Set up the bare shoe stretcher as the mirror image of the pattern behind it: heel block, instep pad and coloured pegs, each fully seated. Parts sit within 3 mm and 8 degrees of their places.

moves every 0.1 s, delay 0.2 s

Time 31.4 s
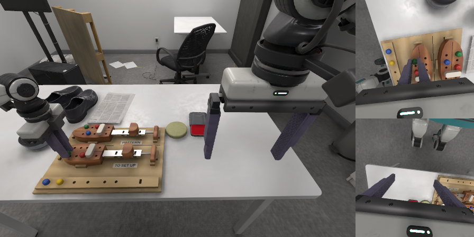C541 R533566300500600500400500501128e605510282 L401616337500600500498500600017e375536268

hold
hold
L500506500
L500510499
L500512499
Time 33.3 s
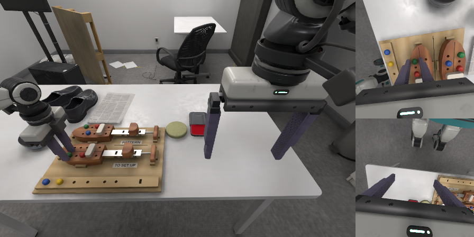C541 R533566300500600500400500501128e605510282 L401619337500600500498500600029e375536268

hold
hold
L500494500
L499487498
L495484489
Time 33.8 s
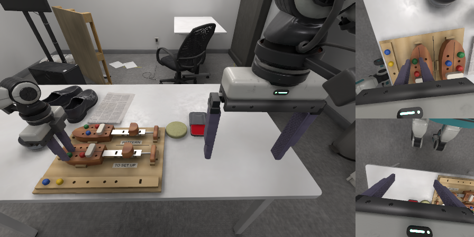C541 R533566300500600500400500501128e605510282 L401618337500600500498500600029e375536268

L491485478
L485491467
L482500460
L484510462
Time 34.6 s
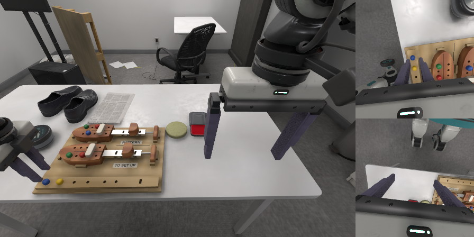C541 R533566300500600500400500501128e605510282 L392616315500600501498499600029e365537247

hold
hold
hold
L500506501
L501512501
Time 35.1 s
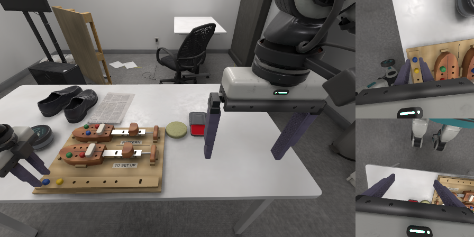C541 R533566300500600500400500501128e605510282 L391619314500600500498500600029e365537245

L500512500
L500509500
L500505499
hold
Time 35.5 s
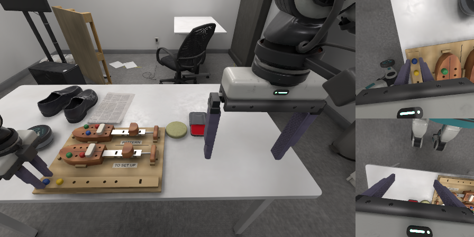C541 R533566300500600500400500501128e605510282 L391624314500600500498500600029e365538246

L500500500
hold
L500500500500501500471
hold
hold
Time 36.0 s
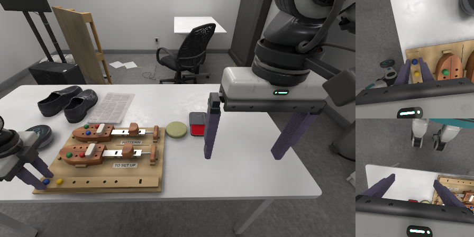C541 R533566300500600500400500501128e605510282 L391624314500600500498500600029e365538246

hold
hold
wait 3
L500495500
L501488501
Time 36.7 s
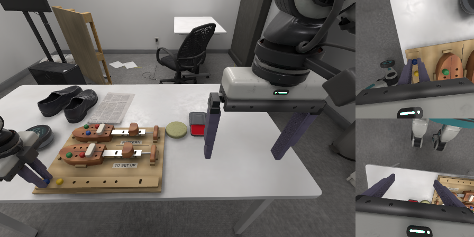C541 R533566300500600500400500501128e605510282 L391624314500600500499500600017e365538246

L501480502
L502474505
Re500500500 L508474516e504491515
L514477528
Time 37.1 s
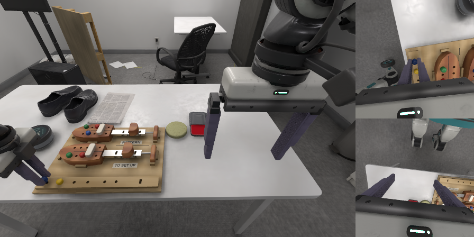C541 R533566300500600500400500501128e605510282 L392619315500600500499500600017e365537246

L517486537
L520496541500499500500
L521500542
L520502541
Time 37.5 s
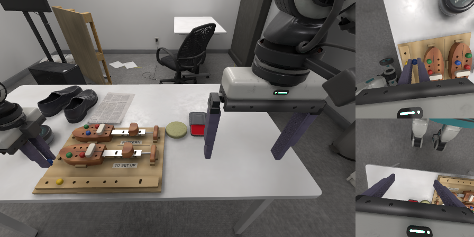C541 R533566300500600500400500501128e605510282 L397610326500600500499500600017e369534257

L516506534
L511510524e517501522
L506511513
L502510504
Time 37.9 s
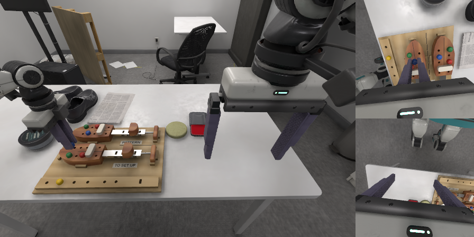C541 R533566300500600500400500501128e605510282 L405611343500600499498501600017e379534274

L499507500
hold
hold
hold
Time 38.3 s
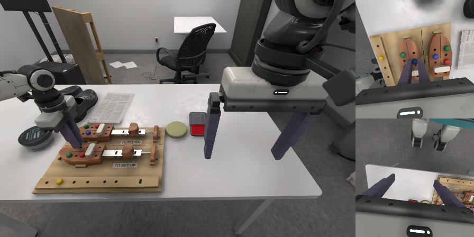C541 R533566300500600500400500501128e605510282 L407615346500600500498500600017e382535277

L500502500
L500504500
L500506500
L500506500
L500504500
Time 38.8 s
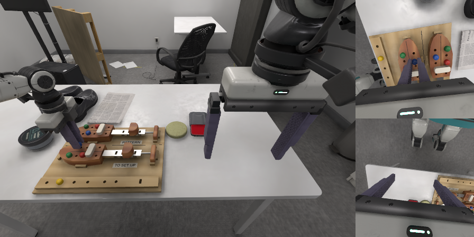C541 R533566300500600500400500501128e605510282 L407616346500600500498500600017e382536277

hold
hold
L500506500
L500510500
L500512500
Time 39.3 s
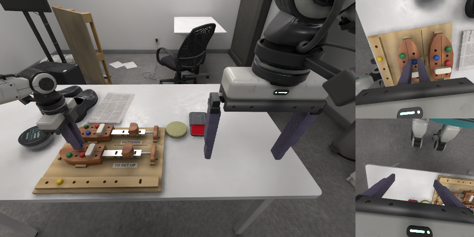C541 R533566300500600500400500501128e605510282 L407617347500600500498500600017e382536277

L500512499
hold
hold
L500504499
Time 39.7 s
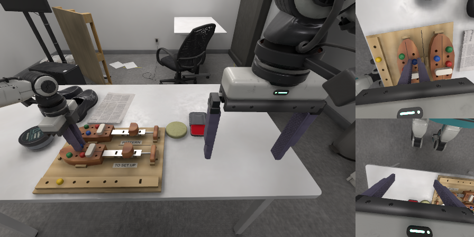C541 R533566300500600500400500501128e605510283 L407619347500600501498499600017e382537278

L500500499
L500499499
hold
hold
hold
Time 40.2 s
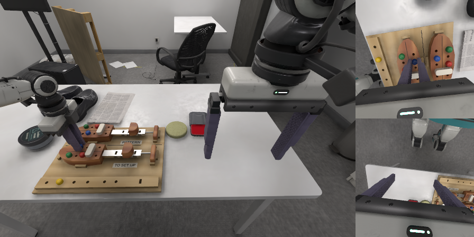C541 R533566300500600500400500501128e605510282 L407619346500600500498500600017e382537277

L500499500499500500512
hold
hold
hold
hold
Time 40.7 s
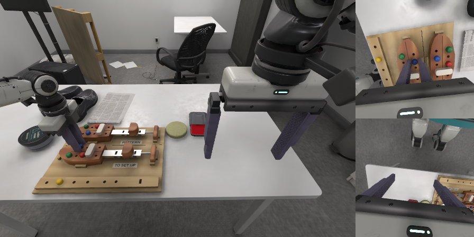C541 R533566300500600500400500501128e605510282 L407619347500600500498500600023e382537277

hold
L500492500500500500540
L500483500500500500540
L498472498500500500540
L494463496500500500531e494483491
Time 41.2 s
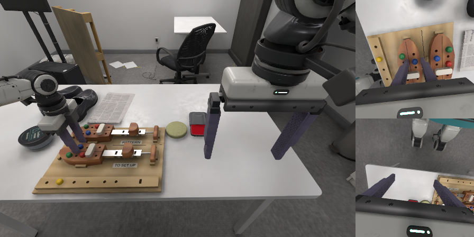C541 R533566300500600500400500501128e605510282 L407618347500600500498500600050e382537277

L483459491
L474462485
L470468483
L471473484
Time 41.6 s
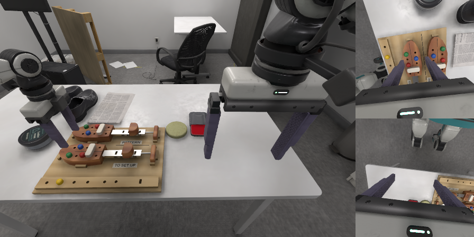C541 R533566300500600500400500501128e605510282 L405605345500600500498500600069e379531273

L478481488
L486488492
L493495496
L498499499
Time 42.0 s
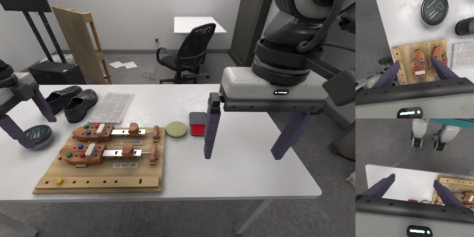C541 R533566300500600500400500501128e605510282 L391590338500600500498500600100e374528265

hold
hold
hold
hold
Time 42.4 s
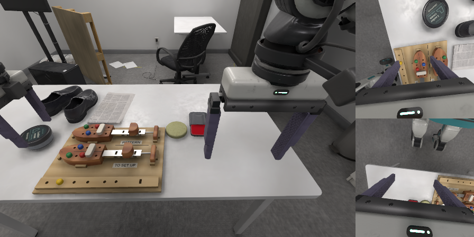C541 R533566300500600500400500501128e605510282 L390589337500600500498500600100e373528264

hold
hold
hold
hold
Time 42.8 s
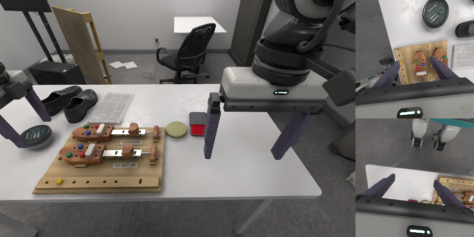C541 R533566300500600500400500501128e605510282 L390589337500600500498500600100e373528264

hold
hold
hold
hold
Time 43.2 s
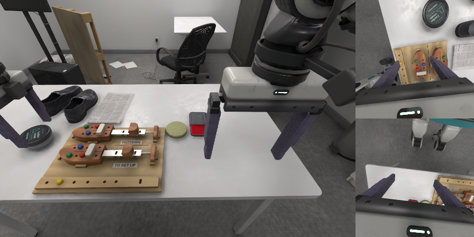C541 R533566300500600500400500501128e605510282 L390589337500600500498500600100e373528264

done
